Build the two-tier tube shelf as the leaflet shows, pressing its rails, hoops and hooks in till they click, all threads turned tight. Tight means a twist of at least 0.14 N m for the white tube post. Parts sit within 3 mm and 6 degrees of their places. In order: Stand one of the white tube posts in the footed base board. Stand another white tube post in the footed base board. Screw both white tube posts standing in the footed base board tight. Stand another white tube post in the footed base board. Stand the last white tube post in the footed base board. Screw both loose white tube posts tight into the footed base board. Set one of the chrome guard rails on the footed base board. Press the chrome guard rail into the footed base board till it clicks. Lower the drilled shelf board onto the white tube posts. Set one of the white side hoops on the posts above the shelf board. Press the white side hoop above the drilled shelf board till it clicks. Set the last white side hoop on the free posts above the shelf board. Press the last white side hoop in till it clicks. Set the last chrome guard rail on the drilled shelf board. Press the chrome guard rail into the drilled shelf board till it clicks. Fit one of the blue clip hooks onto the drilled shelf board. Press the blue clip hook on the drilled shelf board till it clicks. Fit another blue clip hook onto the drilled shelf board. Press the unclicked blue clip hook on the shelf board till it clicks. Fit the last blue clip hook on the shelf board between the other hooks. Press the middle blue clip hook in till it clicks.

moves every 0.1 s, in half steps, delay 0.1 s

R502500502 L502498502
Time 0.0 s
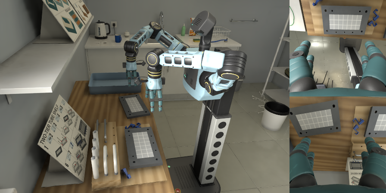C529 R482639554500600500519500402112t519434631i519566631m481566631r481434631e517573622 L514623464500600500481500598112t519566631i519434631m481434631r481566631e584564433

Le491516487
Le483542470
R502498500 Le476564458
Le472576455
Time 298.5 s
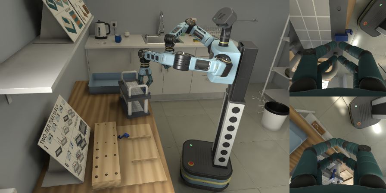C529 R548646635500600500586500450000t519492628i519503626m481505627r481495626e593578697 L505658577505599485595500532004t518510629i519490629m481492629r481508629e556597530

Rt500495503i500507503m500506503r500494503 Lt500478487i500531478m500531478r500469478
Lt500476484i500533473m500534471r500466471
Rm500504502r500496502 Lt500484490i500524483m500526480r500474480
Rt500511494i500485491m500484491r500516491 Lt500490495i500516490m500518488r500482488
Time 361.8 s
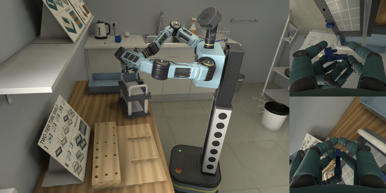C529 R473633605419553475527572564000t519494632i519508632m481512631r481488631e561580677 L479637594523573564403525506043t518530631i519471631m481469631r481531631e525600509

Rt500504498i500496498m500495498r500507498
Rt500505498i500495497m500494498r500507498 Lm500539484r500461485
Ri500495498
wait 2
Lt500511500i500488500m500529490r500470490
Lm500528491r500472491
Rt500503498i500496498 Lt500509500m500526492r500474492
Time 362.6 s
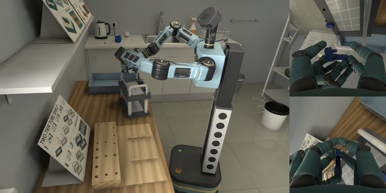C529 R473633605419553475527572564000t519496631i519508631m481511631r481490631e561580677 L479637594523573564403525506053t518535631i519466632m481469631r481532631e525600509

Lm500524492r500475492
Lm500523493r500477493
Lm500521494r500478494
Lm500519495r500480495
Rt500502499 Lm500517495r500481495
Lm500516496r500483496
Ri500496498 Lm500514496r500484496
Lm500512497r500486497
Lm500511498r500488497
Lm500509498r500489497
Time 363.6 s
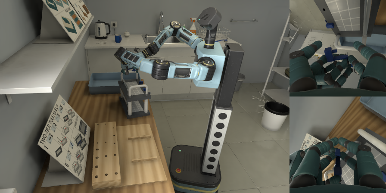C529 R473633605419553475527572564000t519495631i519508631m481511631r481490631e561580677 L479637594523573564403525506066t518541631i519459631m481468630r481532631e525600509

Lm500507499r500491498
Lm500506499r500492498
Lm500504499r500494499
Lm500502500r500495499
Ri500497499 Lm500501500r500497500
Lm500499500r500498500
Rt500502499 Lm500498500r500499500
Lm500497500r500501500
Lm500495500r500502500
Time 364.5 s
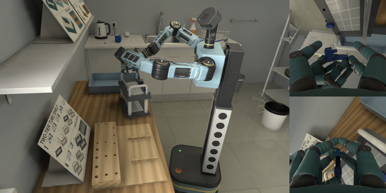C529 R473633605419553475527572564000t519495631i519508631m481510631r481490631e561580677 L479637594523573564403525506066t518541631i519459631m481466631r481534631e525600509

Lm500494501r500503501
Lr500504501
L502492492m500497500r500505500
L497476479
